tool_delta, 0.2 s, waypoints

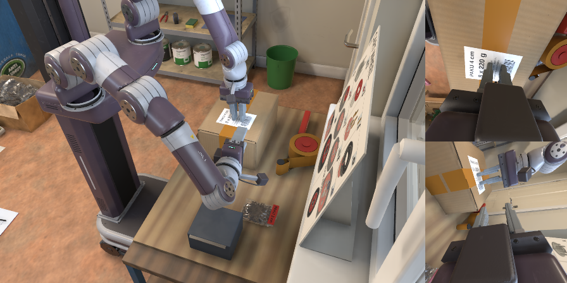R 40 677 718, 29 12 95, 5 -99 11, 40. L 42 738 887, 6 100 -2, 92 -6 -38, 17. Base. Camera 896, -4 69 72, 100 6 0

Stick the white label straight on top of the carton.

R499499500500500500500 L501523507498499500499 B500500500
